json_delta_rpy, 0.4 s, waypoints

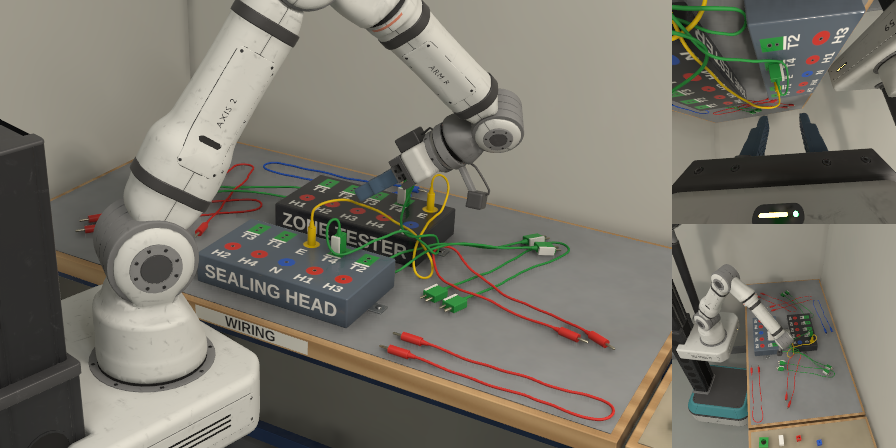R 446 -31 169, -31 74 -60, -94 -31 11, 40. Base. Camera -632 -1001 805, 65 63 -43, 70 -71 2

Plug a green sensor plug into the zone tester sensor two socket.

{"arm": {"position": {"x": 19.4, "y": -29.0, "z": -7.3}, "rotation": {"roll": -7.7, "pitch": 12.0, "yaw": 8.9}, "grip": 0.28}, "base": {"forward": 0.1, "left": 0.0, "turn_left": 0.0}}
